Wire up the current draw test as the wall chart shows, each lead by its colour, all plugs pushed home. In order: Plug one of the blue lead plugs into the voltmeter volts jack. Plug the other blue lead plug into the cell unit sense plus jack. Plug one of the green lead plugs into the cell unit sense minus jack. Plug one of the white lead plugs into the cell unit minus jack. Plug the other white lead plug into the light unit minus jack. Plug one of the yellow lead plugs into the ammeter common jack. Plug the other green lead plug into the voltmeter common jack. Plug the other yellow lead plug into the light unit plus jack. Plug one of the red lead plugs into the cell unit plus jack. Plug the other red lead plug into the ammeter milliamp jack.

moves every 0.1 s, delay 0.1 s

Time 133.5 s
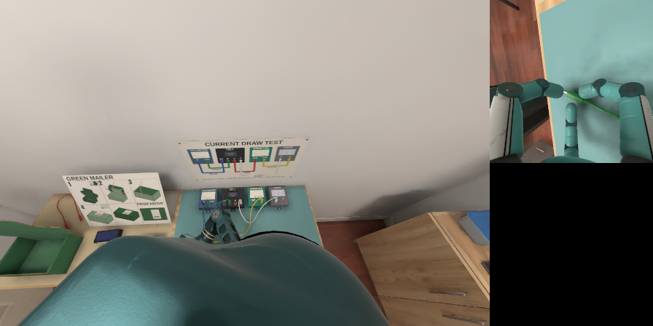C554 R447716267467585458551553567025t500479637i518510636m482510636e502647250 E531554

R503504498
R505508497500501500500
R504511497
R502511499500501500500
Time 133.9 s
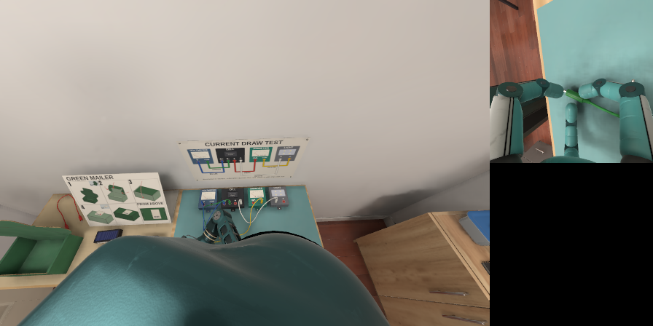C554 R448719266467585458552553567025t500479637i518510636m482510636e502647250 E531554

R500509501
R500508500
R500508500t500506500i496498501m503498501
Ri497498501
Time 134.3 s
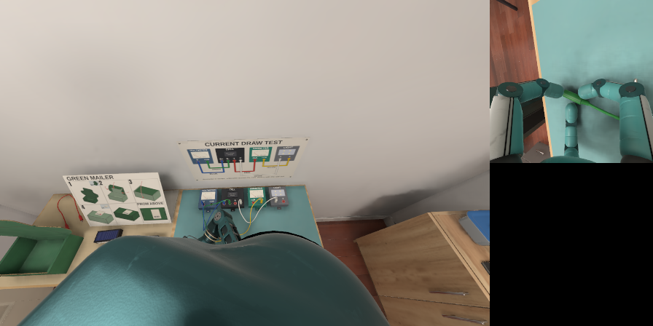C554 R448720267467585459552553567024t500479637i517510636m482510635e501647252 E531554

hold
Rt500504500i496498500m503498501
Rt500504500i496498501m503498501
Rt500504500m503498501
